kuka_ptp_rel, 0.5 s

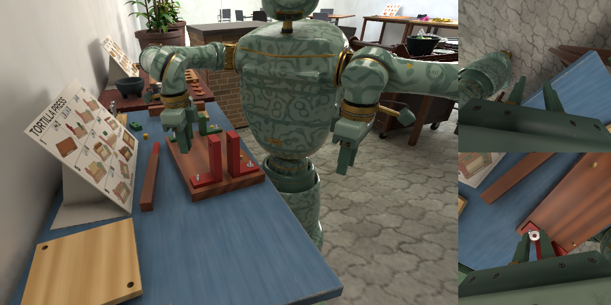R joints 112 19 -88 79 -120 118 87, 568 -76 140, -6 3 -100, -91 -40 5, 20. L joints 118 68 -91 122 141 -120 -1, 442 304 143, 0 0 -100, 99 -11 0, 36. Torso joints 202. Base. Camera 1004 378 483, -70 -50 -51, -57 82 -3

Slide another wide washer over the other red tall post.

R: PTP_REL {A1 -5.12, A2 -3.72, A3 -1.34, A4 -3.77, A5 -1.42, A6 -5.15, A7 -0.72}
R: GRIP(17.1)
